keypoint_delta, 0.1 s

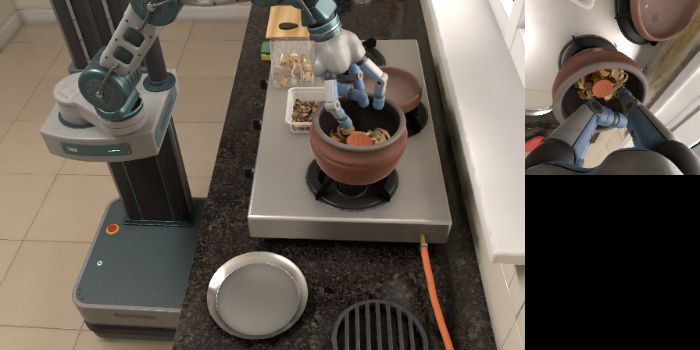R 140 671 862, 36 92 -16, 81 -39 -44, 8, tips 0 19 135, 25 0 168, 0 45 158, -56 0 157. Camera 973, -5 71 71, 100 7 0

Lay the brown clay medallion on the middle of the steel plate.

R514524496482506509491507505t500500500i500500500m500500500r499500500
